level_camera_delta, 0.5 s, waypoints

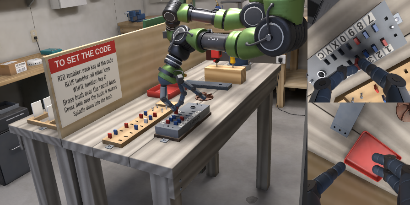R 66 340 1501, 0 100 0, 7 0 -100, 45, tips 0 -31 145, 12 30 146, -12 30 146. L 38 410 1062, 7 100 -5, -96 6 -26, 45, tips 0 7 145, 12 -103 128, -12 -7 144. Base. Camera 490, -3 34 94, 100 10 0

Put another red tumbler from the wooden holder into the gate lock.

R500500500500499500501t500500500i500500500m500500500 L501506500500500500485t500495498i500500500m500506497 B500500500
